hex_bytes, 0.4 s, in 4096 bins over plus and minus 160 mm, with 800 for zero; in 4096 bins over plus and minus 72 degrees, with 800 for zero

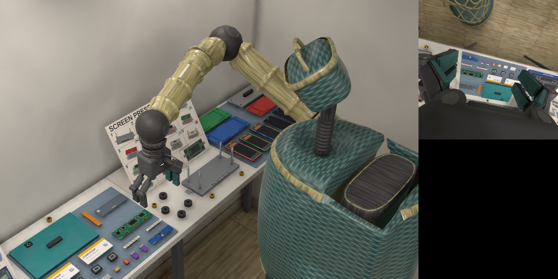R -141 973 1065, 0 100 0, -68 0 -73, 112. Base. Camera 1306, 1 59 81, 100 -1 0

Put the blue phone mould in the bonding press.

7FE7F97FF8008008000027FF8006B9
